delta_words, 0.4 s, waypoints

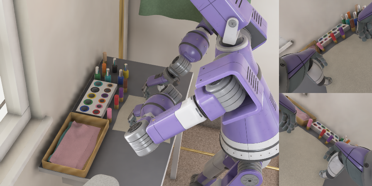R 115 1243 1498, 0 100 1, -97 -1 26, 41, tips 15 19 124, 21 75 126, 4 75 125, -13 76 122. L 65 1242 1320, 0 100 0, 97 0 -25, 41, tips 15 -19 124, 21 -75 126, 4 -75 125, -13 -76 122. Base. Camera 1281, 3 63 78, 100 -4 0

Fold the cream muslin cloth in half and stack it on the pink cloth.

R left 1 down 22 tipright 1 open 1t500500500i500500500m500500500r500500500 L right 1 down 23 tipaway 0 open 1t500500500i500500500m500500500r500500500 B500500500
